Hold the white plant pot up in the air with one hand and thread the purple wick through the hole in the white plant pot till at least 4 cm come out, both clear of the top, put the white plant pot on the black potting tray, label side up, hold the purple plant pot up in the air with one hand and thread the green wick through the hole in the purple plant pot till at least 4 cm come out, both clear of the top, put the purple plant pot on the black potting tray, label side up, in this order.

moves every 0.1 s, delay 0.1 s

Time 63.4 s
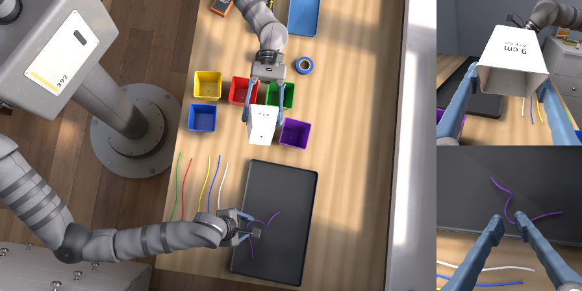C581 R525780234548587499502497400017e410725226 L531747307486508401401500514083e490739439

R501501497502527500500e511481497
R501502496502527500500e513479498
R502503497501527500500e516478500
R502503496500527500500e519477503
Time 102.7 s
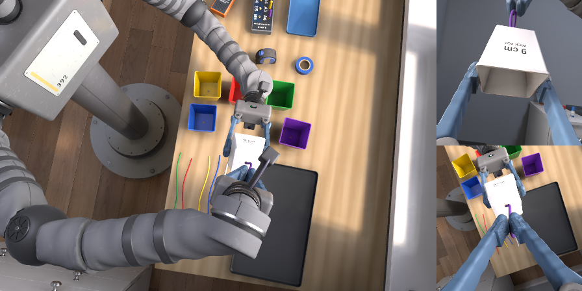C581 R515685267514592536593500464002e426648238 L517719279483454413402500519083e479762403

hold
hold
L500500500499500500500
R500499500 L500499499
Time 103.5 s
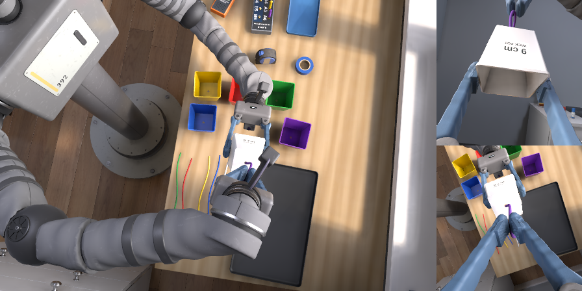C581 R515685267514592536593500464002e426648238 L517718279483453414402501519083e479762402

R500496500 L501497497494500501500
R500495500 L500497497493500501500
R500494500 L501496496492500502500
R500494500 L501496496492500502500
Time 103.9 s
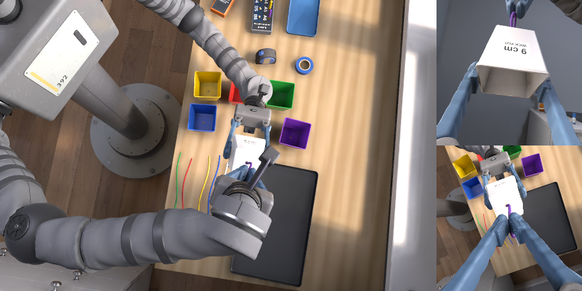C581 R515683266514592536593500464002e426647239 L517718278484447416402501519083e477764398

R500494500 L501495495492500502500
R500494500 L500495495493500502500
R500494500 L500496496493500501500
R500495500 L500497497494500501500
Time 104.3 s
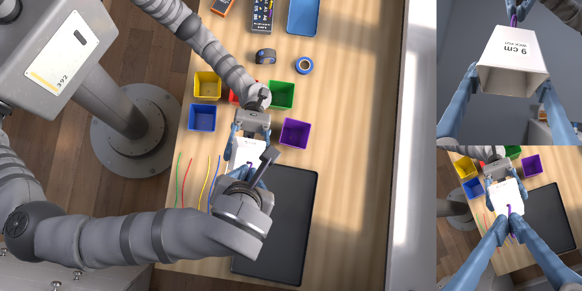C581 R515681267514592536593500464001e427646240 L517716277485440421402500519083e475765392

R500496500 L501497497495500501500
L501497497496500501500
R500498500
L500499499498500500500
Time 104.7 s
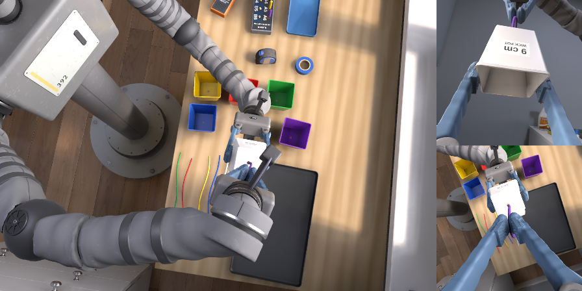C581 R515680267514592536593500464001e427645240 L518715276485436424402500519083e473766388

hold
hold
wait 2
L500498500
L501497500
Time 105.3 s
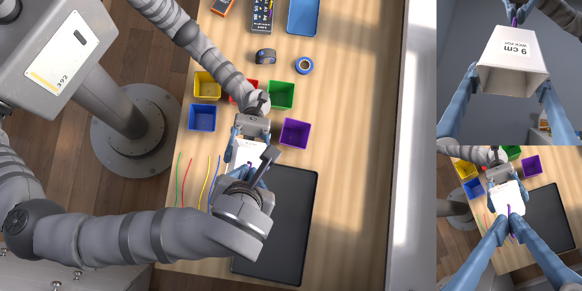C581 R515680267514592536593500465001e427645240 L518715276485435425402500519083e473766387

L501495500
L501495500
L501495500
L500495500
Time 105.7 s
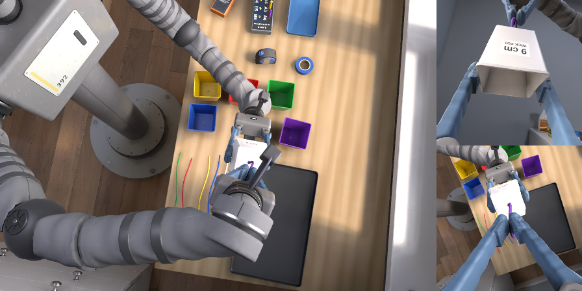C581 R515680267514592536593500465001e427645240 L518714276485435425402500519083e473765387

hold
hold
hold
hold
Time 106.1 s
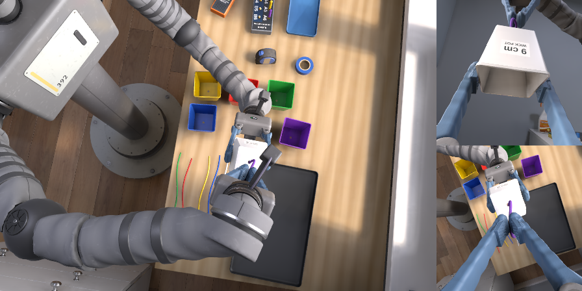C581 R515680267514592536593500465001e427645240 L518713276485435425402500519083e474765387

L500502500
L500504501
L500507501
L499508501
L499508500
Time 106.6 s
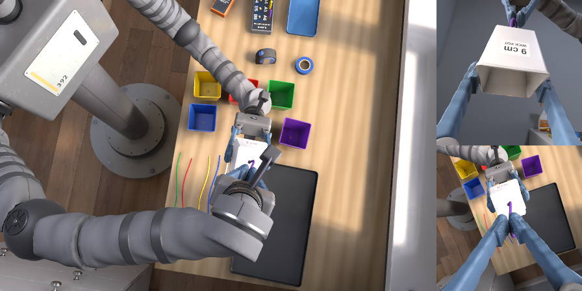C581 R515680267514592536593500465001e427645240 L518714276485435425402500519083e473765387

L499507500
L500505500
hold
hold
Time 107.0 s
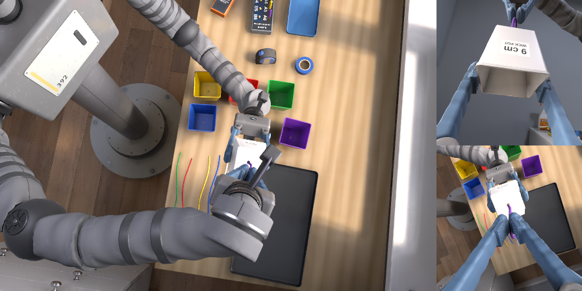C581 R515680267514592536593500465001e427645240 L518716276485435425402500519083e473766387

hold
hold
hold
hold
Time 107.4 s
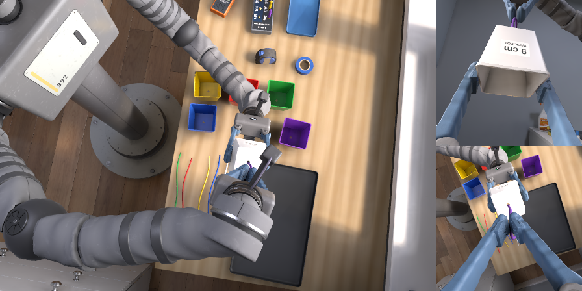C581 R515680267514592536593500465001e427645240 L518716276485435425402500519083e473766387

hold
L500501499
L500501498
hold
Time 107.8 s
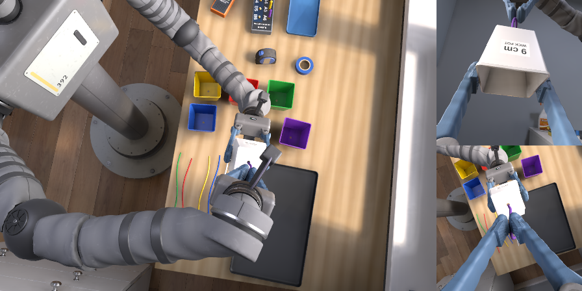C581 R515680267514592536593500465001e427645240 L518716276485435425402500519083e473766387

hold
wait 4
L500501500
L500502500
L500503500
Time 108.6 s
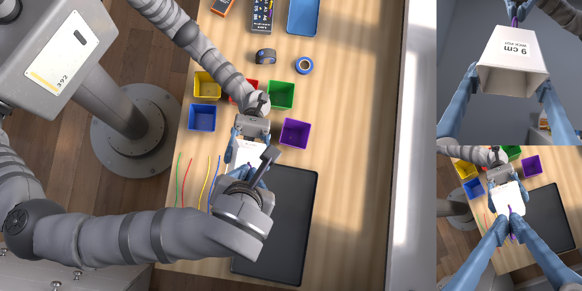C581 R515680267514592536593500465001e427645240 L518717275485435425402500519083e473766387

L500503500
L500503500
hold
hold
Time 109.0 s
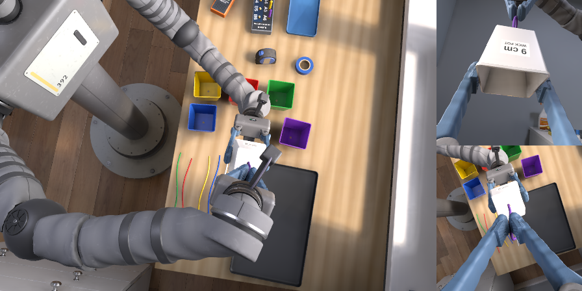C581 R515680267514592536593500465001e427645240 L518718275485435425402501519083e473766387

hold
hold
hold
hold
